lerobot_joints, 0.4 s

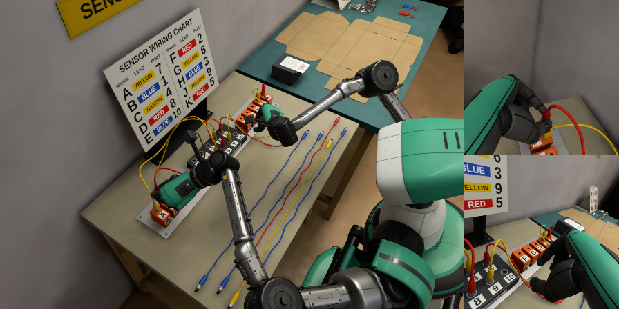R joints 144 14 -112 94 -106 104 -42, 604 -72 1016, 45 -10 -89, 39 -87 29, 10, tips 15 29 124, 15 64 126, 7 43 74, -10 40 66, -21 39 59. L joints 132 51 -100 95 51 -93 140, 685 322 1047, 70 -4 -71, -6 -100 0, 2, tips 15 -35 124, 16 -59 125, 7 -45 63, -10 -43 55, -22 -42 50. Torso joints 130. Base. Camera 262 622 1805, 33 -53 -78, -84 -55 2
{"right_j1.pos": 144.2, "right_j2.pos": 14.0, "right_j3.pos": -111.8, "right_j4.pos": 94.2, "right_j5.pos": -105.9, "right_j6.pos": 103.8, "right_j7.pos": -42.1, "right_grip.pos": 10, "right_thumb_x.pos": 15.0, "right_thumb_y.pos": 29.3, "right_thumb_z.pos": 124.2, "right_index_x.pos": 15.5, "right_index_y.pos": 64.5, "right_index_z.pos": 125.7, "right_middle_x.pos": 6.6, "right_middle_y.pos": 43.5, "right_middle_z.pos": 73.8, "right_ring_x.pos": -9.8, "right_ring_y.pos": 40.2, "right_ring_z.pos": 65.7, "right_little_x.pos": -21.2, "right_little_y.pos": 39.1, "right_little_z.pos": 59.3, "left_j1.pos": 132.1, "left_j2.pos": 50.8, "left_j3.pos": -100.3, "left_j4.pos": 94.8, "left_j5.pos": 51.4, "left_j6.pos": -92.8, "left_j7.pos": 140.2, "left_grip.pos": 2, "left_thumb_x.pos": 15.3, "left_thumb_y.pos": -35.3, "left_thumb_z.pos": 123.9, "left_index_x.pos": 15.7, "left_index_y.pos": -59.0, "left_index_z.pos": 125.5, "left_middle_x.pos": 6.5, "left_middle_y.pos": -45.4, "left_middle_z.pos": 62.7, "left_ring_x.pos": -9.9, "left_ring_y.pos": -43.1, "left_ring_z.pos": 55.4, "left_little_x.pos": -21.8, "left_little_y.pos": -41.9, "left_little_z.pos": 50.3, "t1.pos": 130.4, "forward.pos": 0.0, "left.pos": 0.0, "turn_left.pos": 0.0}

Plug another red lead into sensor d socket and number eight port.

{"right_j1.pos": 147.1, "right_j2.pos": 20.0, "right_j3.pos": -114.4, "right_j4.pos": 102.2, "right_j5.pos": -105.2, "right_j6.pos": 102.4, "right_j7.pos": -58.6, "right_grip.pos": 10, "right_thumb_x.pos": 14.8, "right_thumb_y.pos": 29.3, "right_thumb_z.pos": 124.1, "right_index_x.pos": 15.4, "right_index_y.pos": 64.7, "right_index_z.pos": 125.6, "right_middle_x.pos": 6.5, "right_middle_y.pos": 43.3, "right_middle_z.pos": 73.6, "right_ring_x.pos": -9.9, "right_ring_y.pos": 40.3, "right_ring_z.pos": 65.6, "right_little_x.pos": -20.9, "right_little_y.pos": 39.1, "right_little_z.pos": 59.3, "left_j1.pos": 131.9, "left_j2.pos": 49.9, "left_j3.pos": -100.1, "left_j4.pos": 94.5, "left_j5.pos": 51.4, "left_j6.pos": -93.2, "left_j7.pos": 140.7, "left_grip.pos": 0, "left_thumb_x.pos": 17.5, "left_thumb_y.pos": -45.4, "left_thumb_z.pos": 120.9, "left_index_x.pos": 17.0, "left_index_y.pos": -49.5, "left_index_z.pos": 122.4, "left_middle_x.pos": 6.5, "left_middle_y.pos": -45.4, "left_middle_z.pos": 62.6, "left_ring_x.pos": -10.0, "left_ring_y.pos": -43.3, "left_ring_z.pos": 55.0, "left_little_x.pos": -21.5, "left_little_y.pos": -41.9, "left_little_z.pos": 50.4, "t1.pos": 130.6, "forward.pos": 0.0, "left.pos": 0.0, "turn_left.pos": 0.0}
